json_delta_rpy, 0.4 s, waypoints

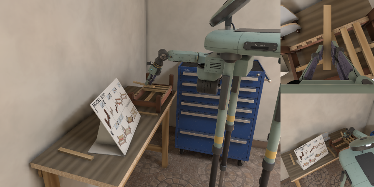R 721 -153 141, 45 8 -89, -12 -98 -15, 23. Base. Camera -106 1187 660, 52 -77 -36, -83 -55 -2

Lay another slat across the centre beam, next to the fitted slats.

{"arm": {"position": {"x": -70.3, "y": 1.9, "z": -9.6}, "rotation": {"roll": 1.8, "pitch": 0.6, "yaw": 16.3}, "grip": 0.00}}
